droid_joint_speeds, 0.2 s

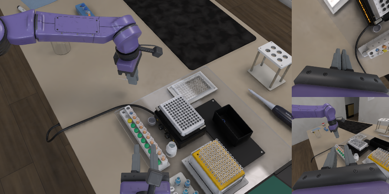R joints 131 58 49 127 126 -1 -21, 509 -45 213, 50 83 -26, 85 -52 0, 26. L joints 113 30 52 63 93 88 -50, 650 260 78, 8 -1 -100, -73 -68 -5, 6. Torso joints 576. Camera 361 -298 806, 31 52 -80, 85 -53 -1

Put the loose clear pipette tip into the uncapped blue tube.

[-0.02, 0.01, 0.02, -0.01, -0.01, 0.01, -0.01, 0.73, 0.52, 0.61, 0.07, 1.30, -0.49, -0.85, 1.63, 0.94, 0.000]
